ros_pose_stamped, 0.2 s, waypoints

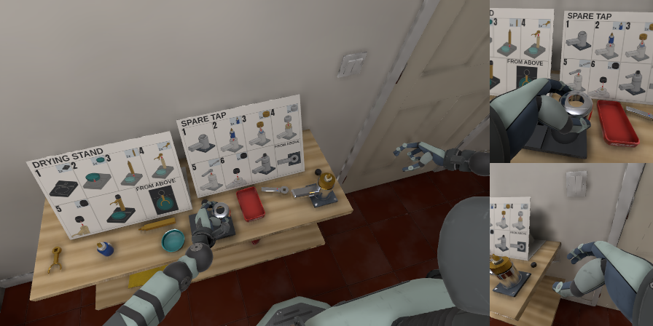R 459 -388 169, 13 76 -64, 99 -17 1, 50, tips 13 8 104, 20 71 105, 5 71 105, -8 34 55. L 479 212 108, 35 -68 -65, -88 -47 1, 50, tips 13 -8 105, 20 -70 105, 6 -71 105, -8 -36 47. Base. Camera 109 218 909, 55 -13 -83, -28 -96 -3
right_pose: {position: {x: 0.4586, y: -0.3878, z: 0.1688}, orientation: {x: -0.689, y: -0.587, z: -0.327, w: 0.271}}
right_gripper: {position: 0.0497}
right_thumb: {thumb_x: 0.0125, thumb_y: 0.0083, thumb_z: 0.1041}
right_index: {index_x: 0.0200, index_y: 0.0706, index_z: 0.1050}
right_middle: {middle_x: 0.0054, middle_y: 0.0706, middle_z: 0.1051}
right_ring: {ring_x: -0.0080, ring_y: 0.0337, ring_z: 0.0551}
left_pose: {position: {x: 0.4792, y: 0.2119, z: 0.1079}, orientation: {x: 0.778, y: -0.468, z: 0.357, w: 0.220}}
left_gripper: {position: 0.0500}
left_thumb: {thumb_x: 0.0130, thumb_y: -0.0078, thumb_z: 0.1045}
left_index: {index_x: 0.0205, index_y: -0.0699, index_z: 0.1054}
left_middle: {middle_x: 0.0057, middle_y: -0.0710, middle_z: 0.1052}
left_ring: {ring_x: -0.0083, ring_y: -0.0361, ring_z: 0.0468}
base: {forward: 0.0000, left: 0.0000, turn_left: 0.000}

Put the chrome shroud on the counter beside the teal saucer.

right_pose: {position: {x: 0.4586, y: -0.3876, z: 0.1690}, orientation: {x: -0.690, y: -0.587, z: -0.328, w: 0.270}}
right_gripper: {position: 0.0495}
right_thumb: {thumb_x: 0.0126, thumb_y: 0.0081, thumb_z: 0.1041}
right_index: {index_x: 0.0199, index_y: 0.0708, index_z: 0.1050}
right_middle: {middle_x: 0.0054, middle_y: 0.0707, middle_z: 0.1052}
right_ring: {ring_x: -0.0081, ring_y: 0.0337, ring_z: 0.0551}
left_pose: {position: {x: 0.4777, y: 0.2656, z: 0.0968}, orientation: {x: 0.782, y: -0.461, z: 0.358, w: 0.217}}
left_gripper: {position: 0.0351}
left_thumb: {thumb_x: 0.0150, thumb_y: -0.0409, thumb_z: 0.0966}
left_index: {index_x: 0.0188, index_y: -0.0529, index_z: 0.1033}
left_middle: {middle_x: 0.0053, middle_y: -0.0540, middle_z: 0.1012}
left_ring: {ring_x: -0.0083, ring_y: -0.0361, ring_z: 0.0467}
base: {forward: 0.0001, left: 0.0000, turn_left: 0.000}
